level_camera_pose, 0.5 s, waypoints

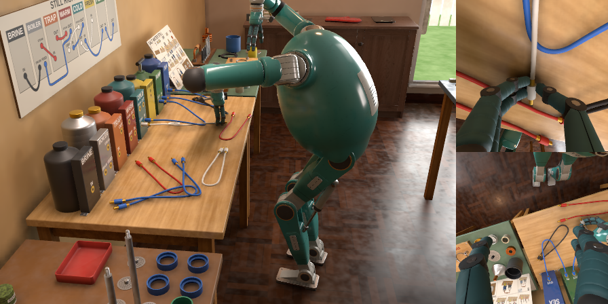R 119 520 2110, 0 100 0, -38 0 -93, 126, tips 0 -75 146, 12 74 147, -12 74 147. L -55 804 1883, 2 100 6, -23 -6 97, 8, tips 0 13 145, 12 -11 146, -12 -14 146. Base. Camera 821, -1 45 89, 100 2 0
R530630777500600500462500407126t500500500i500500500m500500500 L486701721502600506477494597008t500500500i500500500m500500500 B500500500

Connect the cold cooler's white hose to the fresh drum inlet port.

L485685727502600507448495585000t500476487i500519492m500518492
